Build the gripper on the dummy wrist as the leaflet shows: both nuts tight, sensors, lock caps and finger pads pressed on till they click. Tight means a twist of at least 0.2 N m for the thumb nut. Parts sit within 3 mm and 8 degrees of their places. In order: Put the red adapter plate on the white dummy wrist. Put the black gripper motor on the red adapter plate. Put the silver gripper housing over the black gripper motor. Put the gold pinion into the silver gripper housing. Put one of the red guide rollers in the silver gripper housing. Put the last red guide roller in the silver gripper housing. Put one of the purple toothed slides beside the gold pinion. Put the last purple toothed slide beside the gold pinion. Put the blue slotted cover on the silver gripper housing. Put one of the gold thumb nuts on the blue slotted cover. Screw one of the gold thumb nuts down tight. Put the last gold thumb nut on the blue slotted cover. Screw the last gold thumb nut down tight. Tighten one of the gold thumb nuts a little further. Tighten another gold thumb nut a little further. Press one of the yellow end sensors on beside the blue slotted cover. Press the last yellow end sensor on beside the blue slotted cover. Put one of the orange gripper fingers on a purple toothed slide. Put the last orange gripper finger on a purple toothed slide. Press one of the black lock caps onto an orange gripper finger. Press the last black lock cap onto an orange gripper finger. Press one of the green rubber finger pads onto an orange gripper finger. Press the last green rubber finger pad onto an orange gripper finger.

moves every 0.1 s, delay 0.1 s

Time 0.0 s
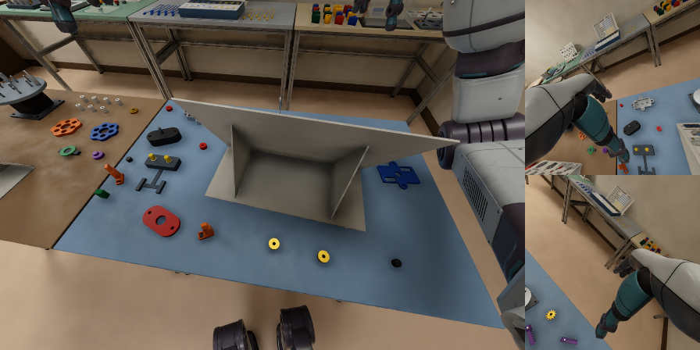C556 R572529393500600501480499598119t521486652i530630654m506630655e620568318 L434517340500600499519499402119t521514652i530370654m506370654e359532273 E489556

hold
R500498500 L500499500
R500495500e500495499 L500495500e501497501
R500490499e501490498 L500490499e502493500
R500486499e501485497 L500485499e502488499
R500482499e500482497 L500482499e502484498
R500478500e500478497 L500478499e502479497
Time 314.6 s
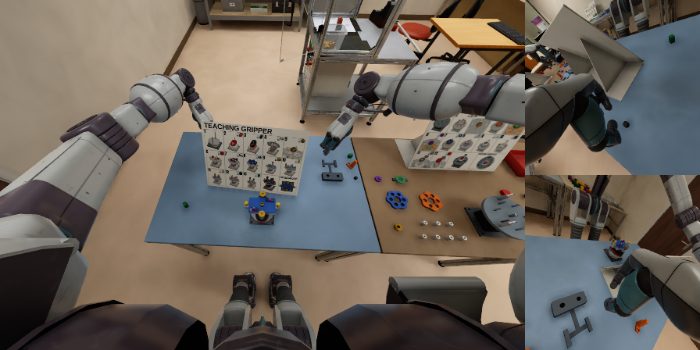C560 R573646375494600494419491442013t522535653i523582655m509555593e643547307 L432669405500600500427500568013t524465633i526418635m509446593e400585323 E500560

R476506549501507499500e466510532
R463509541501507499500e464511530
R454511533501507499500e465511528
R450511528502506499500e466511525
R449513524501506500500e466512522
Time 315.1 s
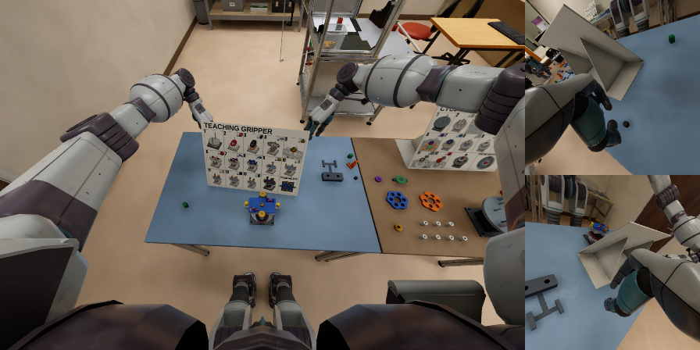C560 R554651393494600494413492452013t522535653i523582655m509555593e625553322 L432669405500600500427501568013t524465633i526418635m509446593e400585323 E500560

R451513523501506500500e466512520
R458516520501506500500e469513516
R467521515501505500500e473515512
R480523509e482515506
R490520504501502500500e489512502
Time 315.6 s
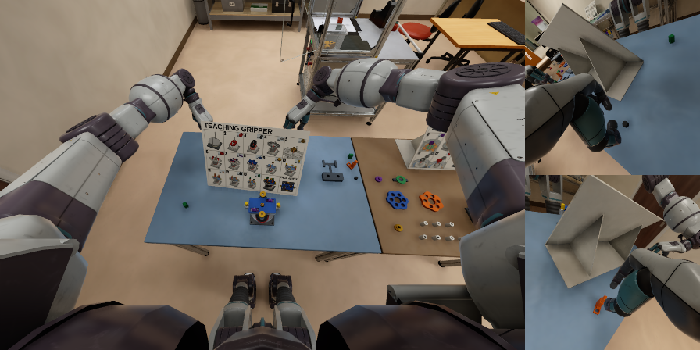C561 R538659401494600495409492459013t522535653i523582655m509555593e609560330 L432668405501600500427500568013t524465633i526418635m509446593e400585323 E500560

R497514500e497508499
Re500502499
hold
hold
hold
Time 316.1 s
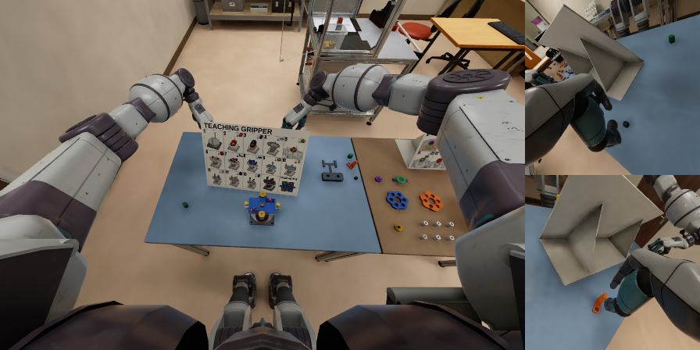C560 R537662401494600495409492460013t522535653i523582655m509555593e608562330 L432668405500600500427500568013t524465633i526418635m509446593e400585323 E500560

hold
R499510498501502500500
R498518496501504501500
R499522496500505501500
R500516499501504500500e500507498
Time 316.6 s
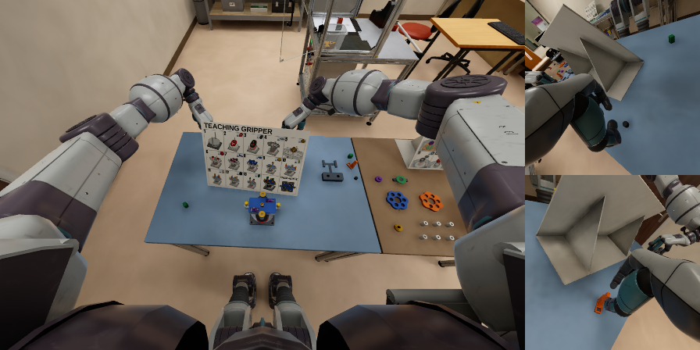C560 R537668400493600496407492463013t522535653i523582655m509555593e609566329 L432668405500600500427501568013t524465633i526418635m509446593e400586323 E500560

R500509501501503500500e499501499
hold
hold
hold
Rt500502500i500497500
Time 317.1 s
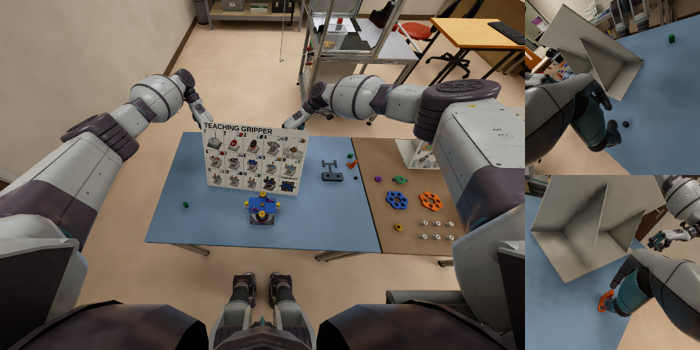C560 R537670401493600497406492466013t522535653i523582655m509555593e609566329 L432668405501600500427501568013t524465633i526418635m509446593e400585323 E500560

Rt500505500i501494500
Ri501494500
Rt500505500i501493500
Rt499504500i500494500
Rt499504500i500494500
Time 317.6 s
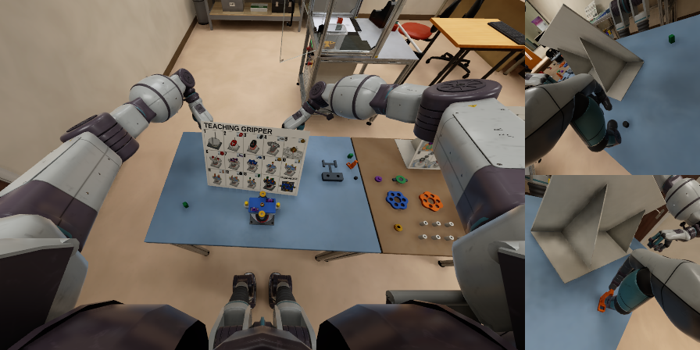C560 R537670401493600497406492466002t522541653i524573655m509555593e609566329 L432668405500600500427501568013t524465633i526418635m509446593e400585323 E500560

Rt500502500i501493500
Rt501506498i501493497m500500499
Rt501513496i502487495m500500496
Rt502519493i503483492
Rt502518494m500500496
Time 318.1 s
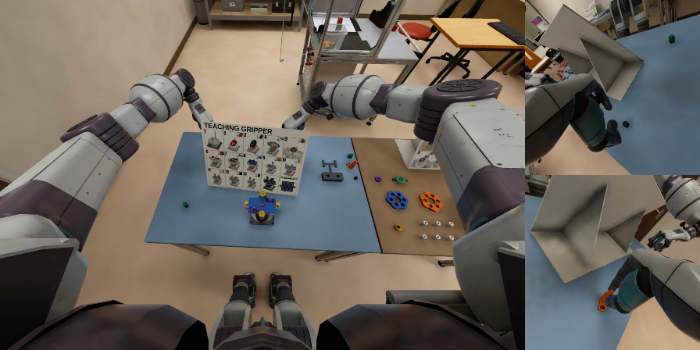C560 R537670401493600497406492466000t521542653i524570655m509555589e609566329 L432668405501600500427501568013t524465633i526418635m509446593e400585323 E500560

Rt503518494i503482493m500500496
Rm500500496
Rm500500496
hold
Rm500500496
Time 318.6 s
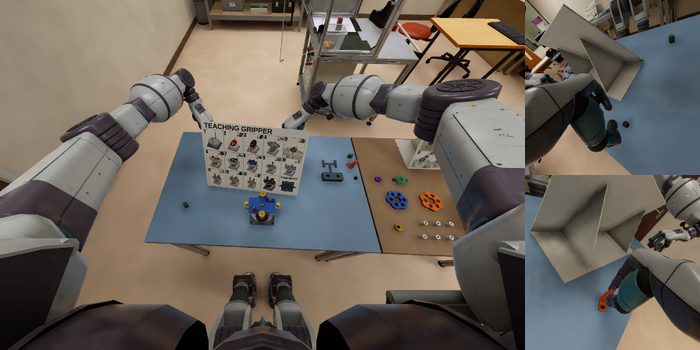C560 R537670401493600497406492466000t521543653i524570655m509555584e609566329 L432668406500600500427501568013t524465633i526418635m509446593e400585323 E500560

hold
R500499500i503482494m500500496
R500495500
R500483500
R501470499500499500500
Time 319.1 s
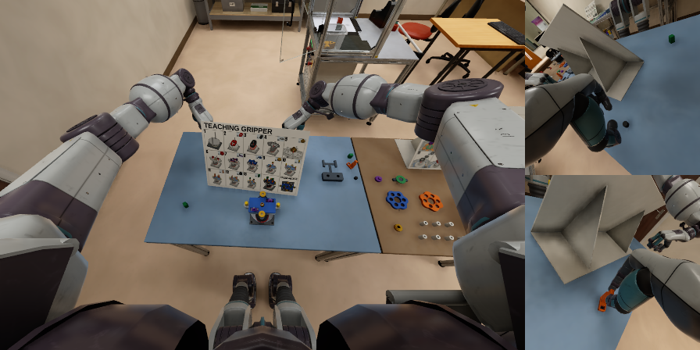C561 R536666400493600497406492466000t521543653i524570655m509555579e610565329 L432668405500600500427501568013t524465633i526418635m509446593e400585323 E500560

R505457496500497500500e516473498
R510451491500494500500e519468497
R516450484499491500500e523468493
R522453479499489500500e525472489
R526456475499489500500e527474485
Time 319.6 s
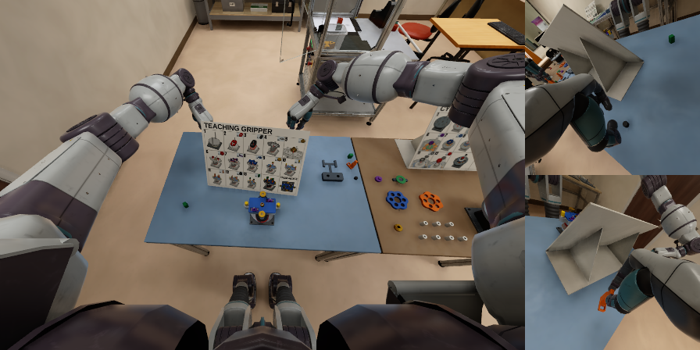C560 R542644394493600497411493455000t521543653i524570655m509555579e621550325 L432669405501600500427501568013t524465633i526418635m509446593e400585323 E500560

R528457473499489500500e528474483
R529460471499488499500e527476482
R529462470498488499500e526479481
R526461467498489500500e526480478
R523464463498489500500e526481476
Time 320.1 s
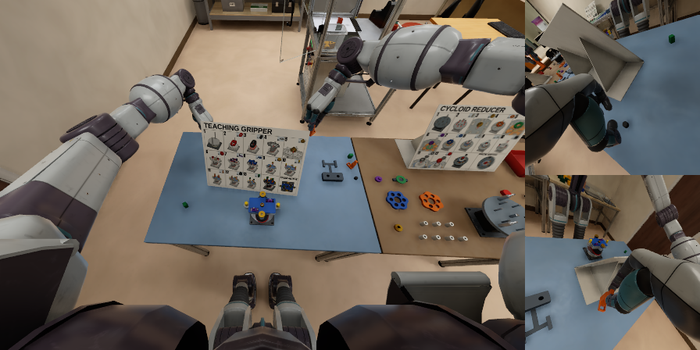C561 R556623379494600496421493439000t521543653i524570655m509555579e636538314 L432668405501600500427501568013t524465633i526418635m509446593e400585323 E500560

R516474455499488500500e525485476
R508484448498488499500e523490476
R500491444498489499500e520494478
R495494444499489500500e517495480
R493500443499489500500e515498482
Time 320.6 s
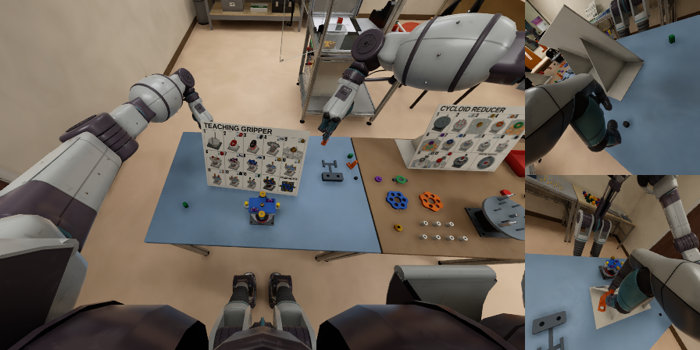C560 R559615351496600495436494423000t521543653i524570655m509555579e648532302 L432668405501600500427501568013t524465633i526418635m509446593e400585323 E500560

R492501443498488500500e512500484
R489500444498488500500e509500488
R484502446498489500500e504500494
R474508451499489500500e496504506
R463510460499489500500e485504520
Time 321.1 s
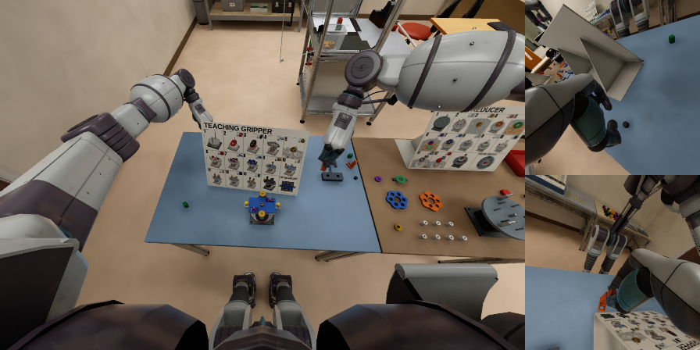C560 R552616326498600494451494413000t521543653i524570655m509555579e651532298 L432669405500600500427501568013t524465633i526418635m509446593e400586324 E500560

R455513470499489500500e473506533
R450516478499489500500e464508541
R448517483499489501500e458510543
R448516484499489501500t504517495m500501499e454511543
R449517483500489501500e451512540
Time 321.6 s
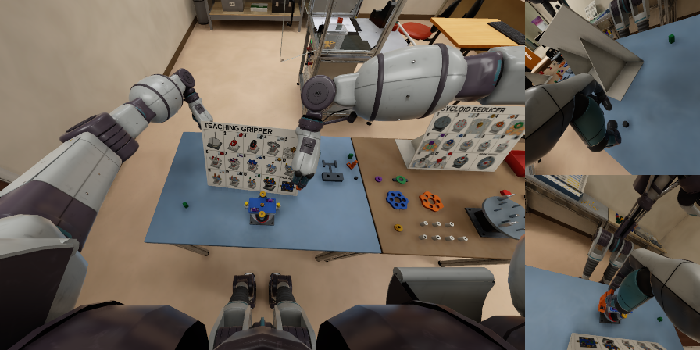C561 R525625313500600493471493405000t521543653i524570655m509555578e633536317 L432668405500600500427501568013t524465633i526418635m509446593e400585323 E500560

R452519484500490501500e450514536
R459520487500491501500e455515529
R469523490500492501500e463516522
R482524494500495501500
R493521498501497501500
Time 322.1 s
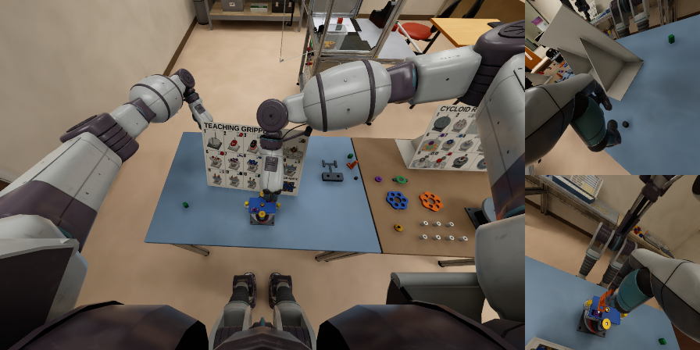C561 R509635308501600493484493402000t522543653i524570655m509556578e612543331 L432669405501600500427501568013t524465633i526418635m509446593e400585323 E500560

R499512499
hold
R500500500
hold
hold
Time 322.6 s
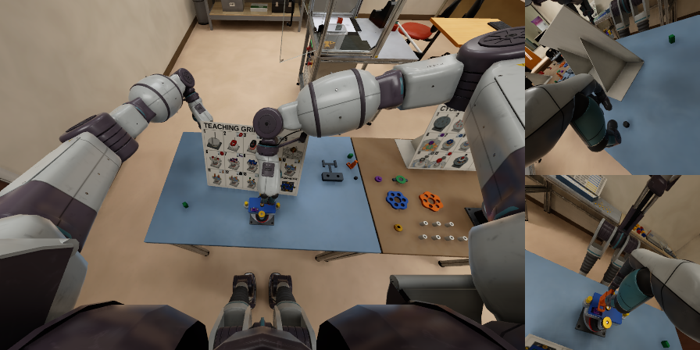C560 R508638308500600494485494401000t522543653i524570655m509556578e611546332 L432668405500600500427501568013t524465633i526418635m509446593e400585323 E500560

hold
hold
hold
R500501500
R500503501499501500500
R501505501
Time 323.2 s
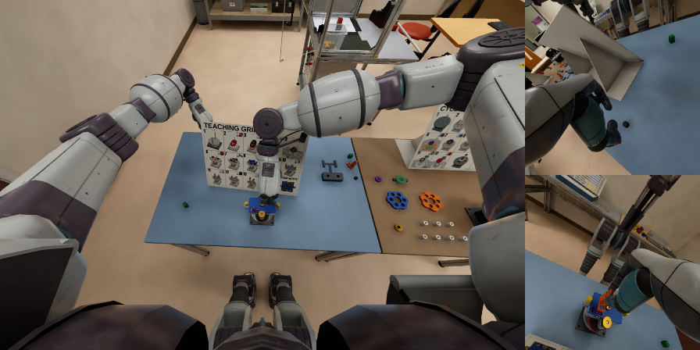C560 R508639308500600493484493401000t522543653i524570655m509556578e611546332 L432668405500600500427500568013t524465633i526418635m509446593e400585323 E500560

R501505501
R500504500
R500503500
R500503499
R500503500
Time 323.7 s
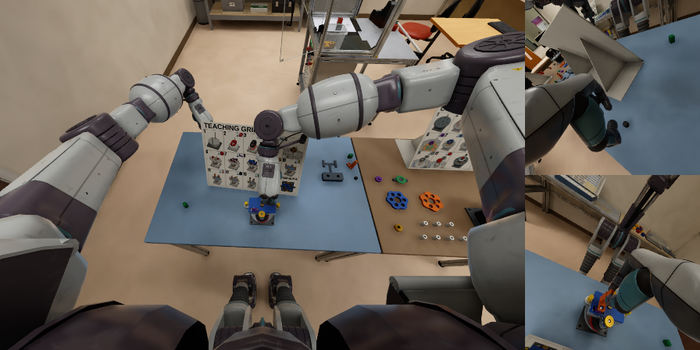C560 R509641308500600493484493402000t522543653i524570655m509556578e611548332 L432668405500600500427501568013t524465633i526418635m509446593e400585323 E500560

R500504500
R500504500
R500504500
hold
R500502500
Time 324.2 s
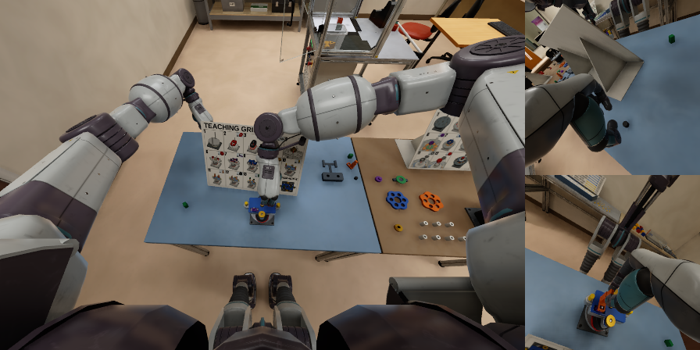C560 R509643308500600493484493402000t522543653i524570655m509556578e610549331 L432668405500600500427501568013t524465633i526418635m509446593e400585323 E500560

R500502500
R500503500
R500503500e499498500
R500503500e499498500
R500503500e500499500
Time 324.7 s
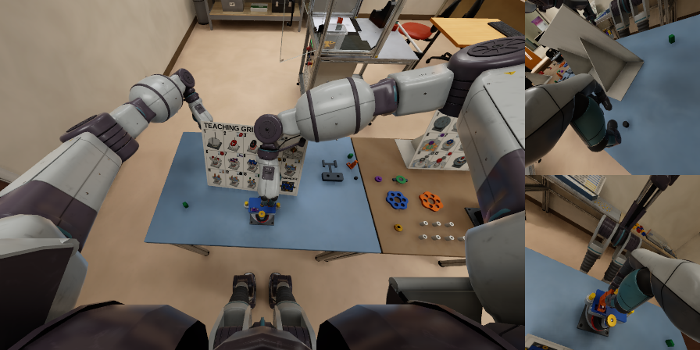C560 R509644308500600493484493402000t522543653i524570655m509556578e610549332 L432668406501600500427500568013t524465633i526418635m509446593e400585324 E500560

hold
R500502500
hold
hold
hold
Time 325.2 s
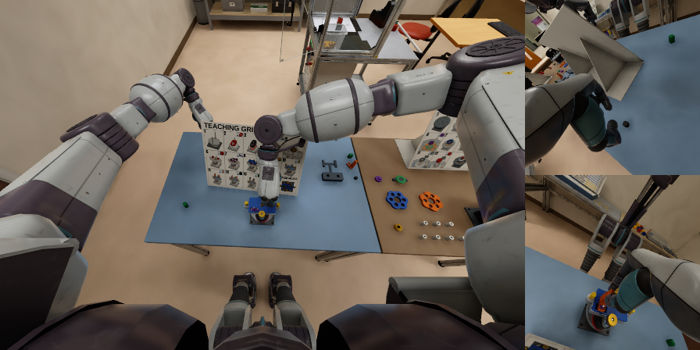C560 R509645308500600493484493402000t522543653i524570655m509556578e610549332 L432668406501600500427501568013t524465633i526418635m509446593e400585323 E500560

hold
hold
Rt502509498i502491497
Rt500501500i500499500
Rt500499500i500501500
hold
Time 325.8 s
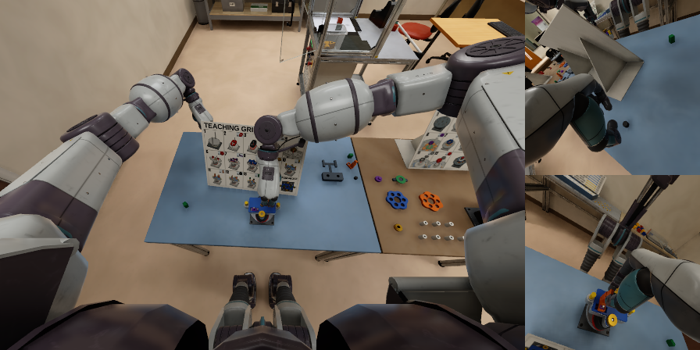C560 R509645308500600493484493402002t522541653i524571656m509556578e610549332 L432668406500600500427501568013t524465633i526418635m509446593e400585323 E500560

Rt500499499i500500499
Ri500501500
Rt500495500i499505500m500500501
Rt500491500i498511499m500500502
Rt500493500i499509499m500499509
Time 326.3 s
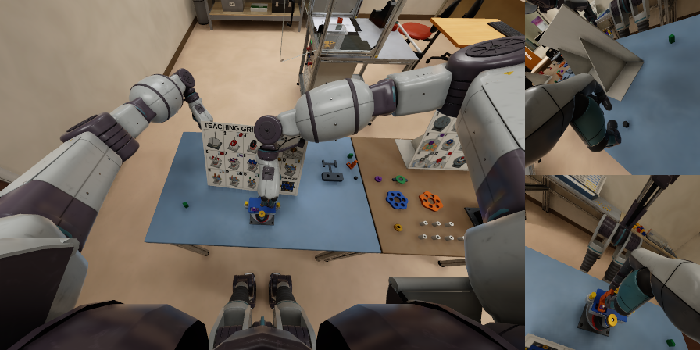C560 R509645308500600493484493402009t522536653i523576655m509556579e610549332 L432668406500600500427501568013t524465633i526418635m509446593e400585323 E500560

Rt500497500m500499506
Rt500501500i500501500m500499509
Rm500500506
Rt500502500m500500506
hold
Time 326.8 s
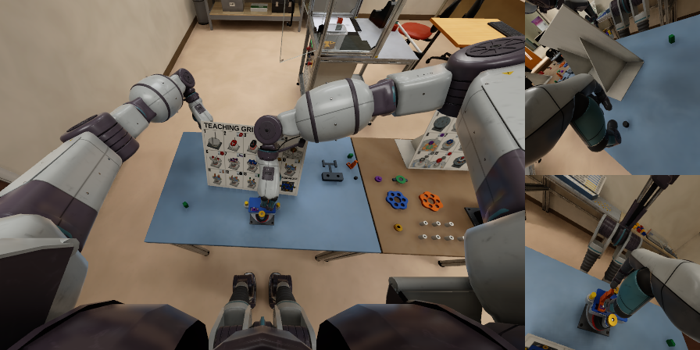C560 R509645308500600493484493402014t522534653i523582655m509554590e610549332 L432668406500600500427501568013t524465633i526418635m509446593e400585323 E500560

R500498500
R500495500m499500501
R500490500
R500484500m500500501
R502478501500503500500
